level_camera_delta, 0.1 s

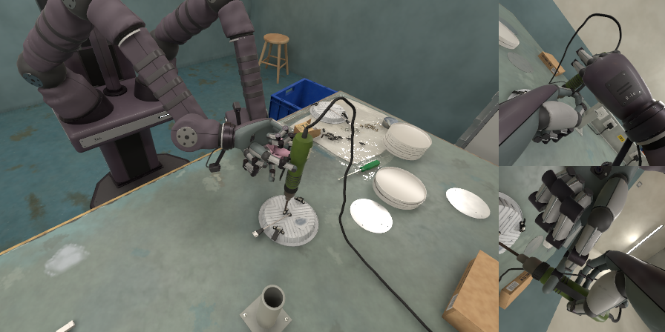R 126 376 408, 78 3 -63, 63 1 78, 28, tips 17 21 144, 23 64 139, 4 64 138, -9 33 71, -22 32 63. L 11 448 435, -36 0 -93, -93 0 36, 0, tips 35 -89 106, 29 -118 140, 5 -31 67, -8 -29 61, -21 -30 57. Camera 596, 4 70 71, 100 -6 0

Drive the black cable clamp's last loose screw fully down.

R500502500500500500485t498526495i499489497m501489496r500500500l500500500 L500500500t500500500m500500500l500500500
